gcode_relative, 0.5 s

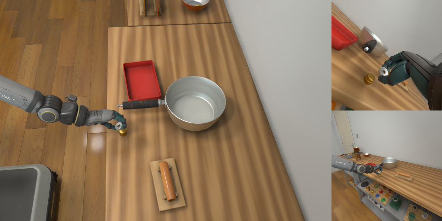R 670 -52 61, 48 -2 -88, 87 -10 48, 20, tips 13 22 104, 20 56 105, 6 55 105. Base. Camera 736 -580 868, 9 58 -81, 99 -11 4

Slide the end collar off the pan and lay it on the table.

G91 G1 X11.7 Y-28.7 Z-31.5 A1.1 B22.6 C-1.4 S5.6
M100 (index) -0.5 -1.2 -0.3
